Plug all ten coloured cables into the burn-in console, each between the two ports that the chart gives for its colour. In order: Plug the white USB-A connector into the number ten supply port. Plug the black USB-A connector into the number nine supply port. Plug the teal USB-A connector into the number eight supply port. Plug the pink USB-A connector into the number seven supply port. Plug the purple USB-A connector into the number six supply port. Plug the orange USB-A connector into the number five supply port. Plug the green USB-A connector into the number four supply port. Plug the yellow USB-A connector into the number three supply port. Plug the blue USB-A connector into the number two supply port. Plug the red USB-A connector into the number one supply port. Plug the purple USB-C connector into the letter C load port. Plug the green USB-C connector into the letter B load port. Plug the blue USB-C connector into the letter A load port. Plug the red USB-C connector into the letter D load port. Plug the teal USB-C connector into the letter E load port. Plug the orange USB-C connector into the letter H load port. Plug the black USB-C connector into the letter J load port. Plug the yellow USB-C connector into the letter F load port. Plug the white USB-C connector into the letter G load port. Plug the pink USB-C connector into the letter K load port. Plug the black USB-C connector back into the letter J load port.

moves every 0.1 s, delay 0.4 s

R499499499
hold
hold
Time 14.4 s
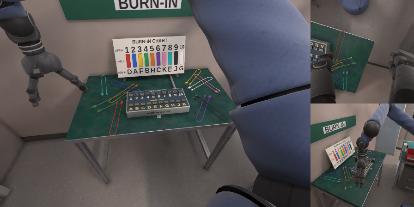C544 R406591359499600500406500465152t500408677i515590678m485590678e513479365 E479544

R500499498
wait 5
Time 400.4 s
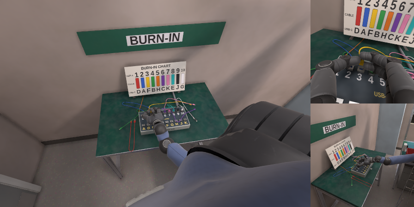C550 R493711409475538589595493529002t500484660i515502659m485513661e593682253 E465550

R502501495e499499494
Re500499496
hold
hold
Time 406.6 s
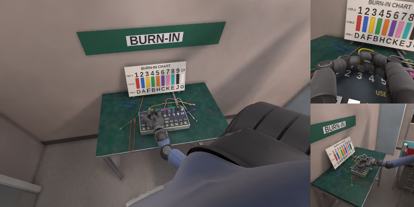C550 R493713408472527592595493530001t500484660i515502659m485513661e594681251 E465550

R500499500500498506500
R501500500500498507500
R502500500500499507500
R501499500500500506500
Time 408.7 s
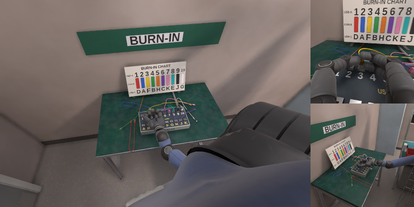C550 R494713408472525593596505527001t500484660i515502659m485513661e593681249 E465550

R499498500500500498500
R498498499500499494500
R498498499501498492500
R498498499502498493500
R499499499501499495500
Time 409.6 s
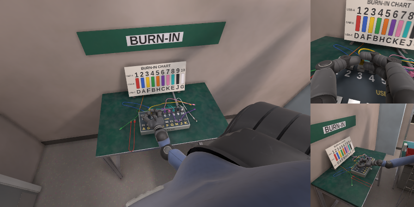C550 R493713408473527592595494529001t500484660i515502659m485513661e593681250 E465550

hold
hold
R500498499501500499500
R500497499
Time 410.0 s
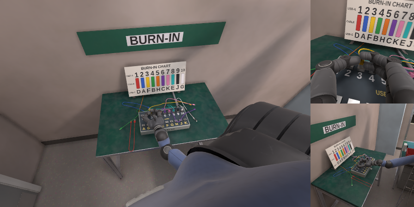C550 R493713408473528592595494530001t500484660i515502659m485513661e594681250 E465550

R501496498500500500500
R501495497499500500500
hold
hold
hold
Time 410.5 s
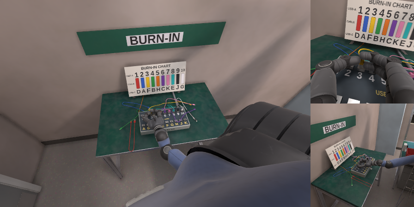C550 R493713408473527592595493530001t500484660i515502659m485513661e594681250 E465550

hold
R500499499
R500500499501500499500
R499501500
R499501500501500499500
hold
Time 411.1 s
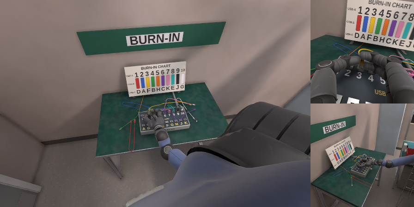C550 R494712407473528592595493530001t500484660i515502659m485513661e594681250 E465550

hold
hold
R499500500
hold
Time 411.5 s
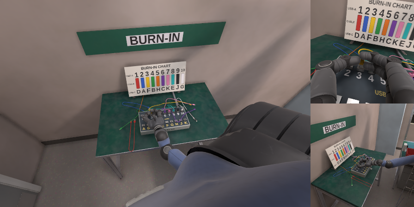C550 R494713408473527592595492530001t500484660i515502659m485513661e594681250 E465550

R499500500
R500499499
hold
hold
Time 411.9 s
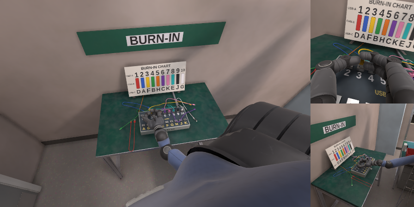C550 R493713408473527592595492530001t500484660i515502659m485513661e593681250 E465550

hold
hold
hold
hold
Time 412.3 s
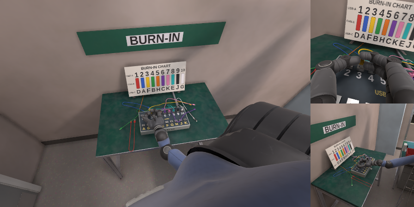C550 R494713408473527592595492530001t500484660i515502659m485513661e593681250 E465550

R499499499
R498499499501499500500
hold
R499499500500498501500
R499499500
R499500500500499502500
R499500500500500503500
R499499499500500500500
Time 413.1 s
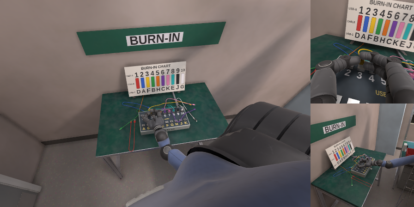C550 R493713408472527592595492531001t500484660i515502659m485513661e594681251 E465550

hold
hold
hold
hold
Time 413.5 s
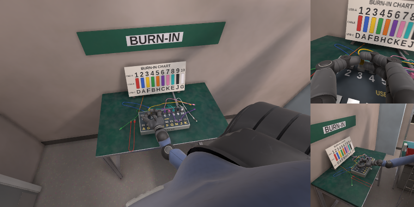C550 R493713408471527592595494532001t500484660i515502659m485513661e595680251 E465550

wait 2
R498500500500499502500
R498500501500500503500
R500499499500500500500
R499499500500500500500
hold
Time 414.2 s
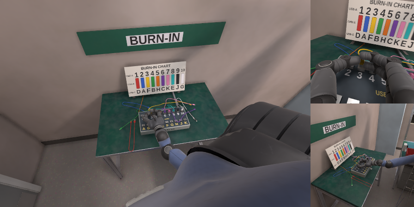C550 R493713408471527592595494532001t500484660i515502659m485514661e595680251 E465550

hold
hold
hold
R498500500
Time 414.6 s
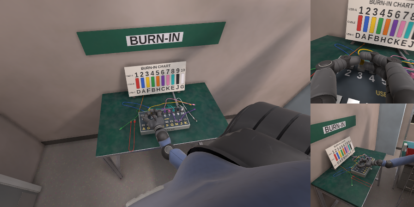C550 R493713408471527592595495532001t500484660i515502659m485514661e595680251 E465550

R498500500503499501500
R498501498506499502500
R498501498507500502500
R498501498506500502500
R498501499504500502500
R499501499502501502500
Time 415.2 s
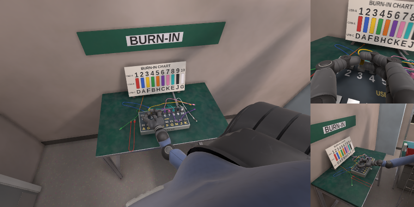C550 R493713408470523593595495532001t500484660i515502659m485514661e595680250 E465550

R499499500500500501500
R498499500499500500500
hold
hold
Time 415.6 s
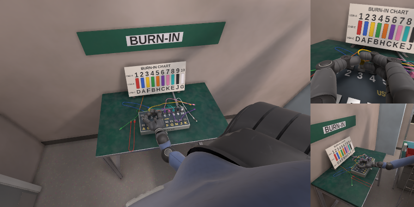C550 R493713407470517594595495531001t500484660i515502659m485514661e594681249 E465550

hold
hold
R498500500501500501500
R499500499
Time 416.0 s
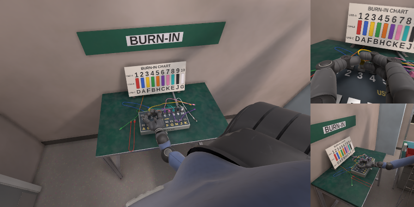C550 R493713407470518594595495531001t500484660i515502659m485514661e594681249 E465550

R500501499500499502500
R500501500
R500501500499500502500
R499500500499501502500
R499500500
hold
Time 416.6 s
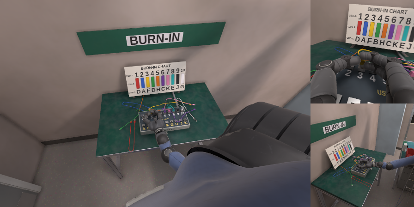C550 R493713407469517594595496532001t500484660i515502659m485514661e594680249 E465550

hold
R499500500498501502500
R499500501494503503500
R498500501492504503500
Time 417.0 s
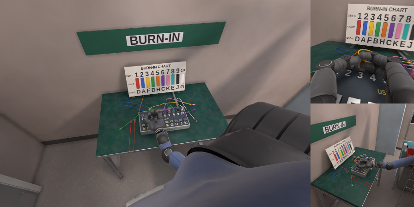C550 R493714407470517594595498531001t500484660i515502659m485514661e594681248 E465550

R498500501491506502500
R498499501491506501500
R498500501492506500500
R498500501493505500500
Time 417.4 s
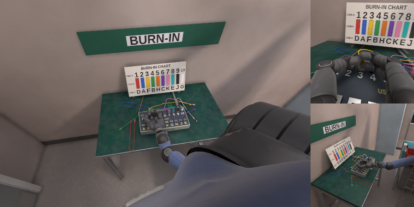C550 R494714408472522594596503528001t500484660i515502659m485514661e591681247 E465550

R498501500493503500500
R498501500495501500500
R498502499497500500500
R499502499499499500500
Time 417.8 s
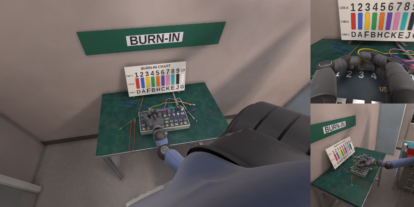C550 R494714408480533592598506519001t500485659i515502659m485515662e583684246 E465550

R499499499500500500500
hold
hold
hold
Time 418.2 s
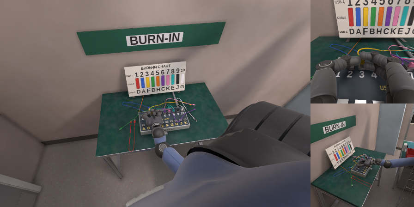C550 R494714409481538590598507518001t500485659i515502659m485515662e582684247 E465550

hold
hold
R499499499500501501500
R499499498
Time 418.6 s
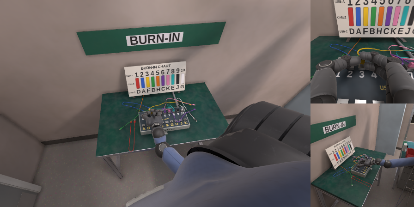C550 R494714409481538590598507518001t500485659i515502659m485515662e582684246 E465550

R500500498501499500500
R500500498500498500500
R501501498499498500500
R500501498498498500500
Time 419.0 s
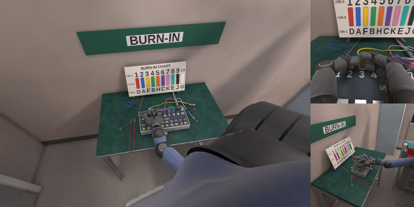C550 R494714409482538590598508517001t500485659i515502659m485515662e581684246 E465550

R500502499498499500500
R500502499498500500500
R500503499497500500500
hold
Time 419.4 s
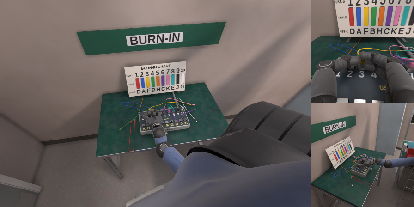C550 R494714408479539590598507519001t500485659i515502659m485515662e584684247 E465550

hold
R500501498
Rt500511493i500494496m500487493
R500500499t500507495i500499498m500491495
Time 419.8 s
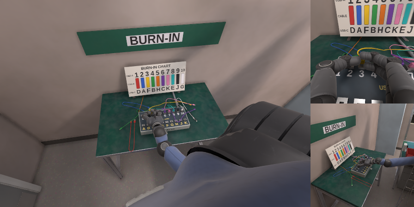C550 R494714409479542588598508520001t500485659i515502659m485515662e584684248 E465550

Rt500500498i500509500m500498497
Rt500495499i500515501m500503498
R499500498t500494500i500515501m500504498
Ri500511501m500505499
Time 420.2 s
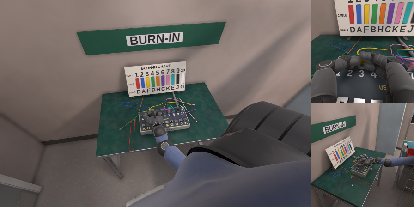C550 R494714408479542588598508520001t500485659i515502659m485515662e585684248 E465550

Rt500498500i500505500m500502500
Ri500501500
R500498499
R501494498
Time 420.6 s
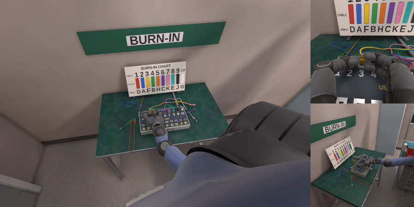C550 R494715408479542588598508520014t500481658i515516660m485517660e584684247 E465550

R501488497501501499500
R500482497505504495500
R498480498509507492500
R495487499509508490500
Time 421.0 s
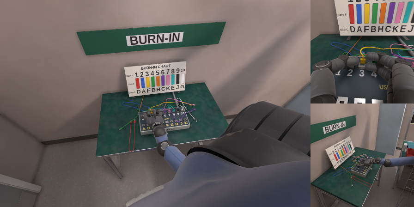C550 R494715408479542588598508520017t500479658i515519660m485519660e584684247 E465550

R492496500508507491500e469506499
R491499503
R493500503502502498500
R496499502501501500500
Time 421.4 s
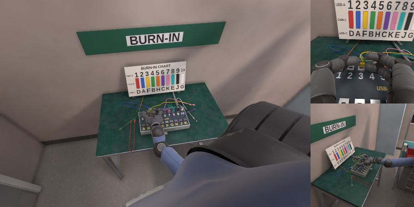C550 R494708408487536592599499514017t500479658i515518660m485519660e574686244 E465550

hold
hold
hold
R499500499
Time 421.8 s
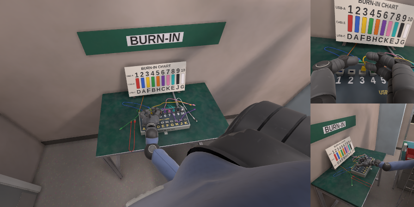C550 R491708409494532595599492509017t500479658i515518660m485519660e569687245 E465550

R500502499
R500503500
R500503499
R500502499
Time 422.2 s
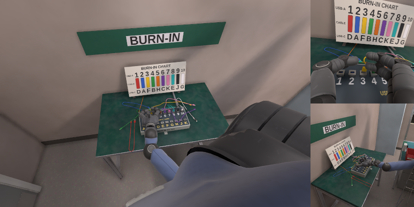C550 R491708409494531595599492509017t500479658i515518660m485519660e568687245 E465550

R500502498
R499501498
R498501498
R498502497
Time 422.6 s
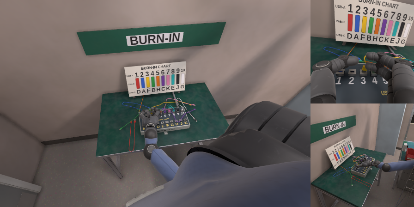C550 R491710410494531595599492508017t500479658i515518660m485518660e568687245 E465550

R498502497
R498503497500499500500m500499500
Rm500498500
R499503498500500500500
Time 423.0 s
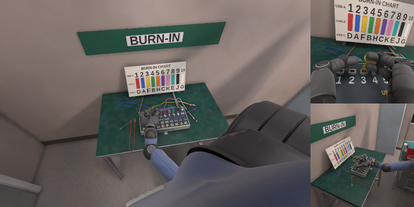C550 R491710410494531595599492508017t500479658i515518660m485520660e568687245 E465550

R499503498m500497500
hold
Rm500496500
hold
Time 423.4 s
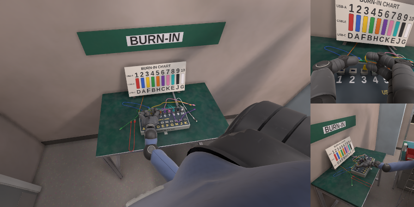C550 R490710410494531595599491509018t500479658i515518660m485520660e568687246 E465550

Rm500496499
R499503497
R498503497
R498503497m500496498
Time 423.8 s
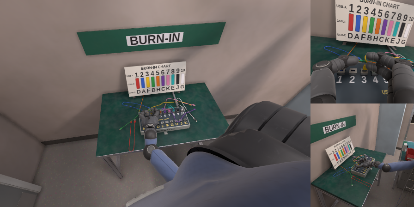C550 R490710410494531595599491509017t500479658i515518660m485520661e568687246 E465550

R498503497
hold
hold
R500502499m500500501
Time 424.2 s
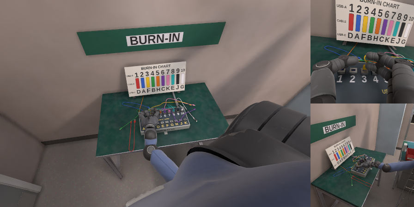C550 R490710409494531595599491509016t500479658i515518660m485517660e568687245 E465550

hold
hold
Rm500501502
Rm500502502
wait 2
R500503500m500503502
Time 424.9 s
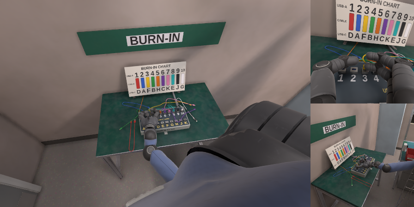C550 R490711409494531595599491509016t500480658i515518660m485516659e568687245 E465550

R500504500m500503503
R500505500m500504503
R501506500
R501506500
R500505500m500504503
R500505500
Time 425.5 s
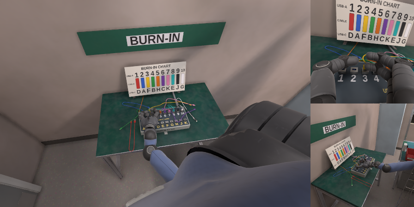C550 R490711409494531595599491509016t500480658i515518660m485517659e568687245 E465550

hold
R500506500
hold
hold
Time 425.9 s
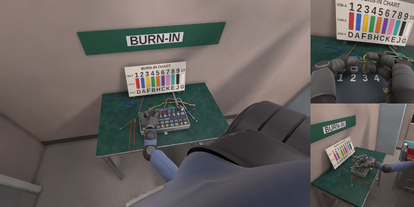C550 R490712409494531595599492509016t500480658i515518660m485518660e568687245 E465550

R501502500m500504503
R501498500
R503495499500500501500
R505493498m500504503
R504493498
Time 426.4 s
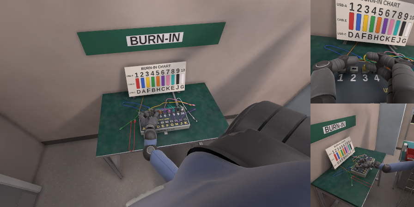C550 R490712409494531595599491509016t500480658i515518660m485518660e568687245 E465550

Rm500499499
R500498498m500497497
hold
R500498498t500499501i500502501m500500499
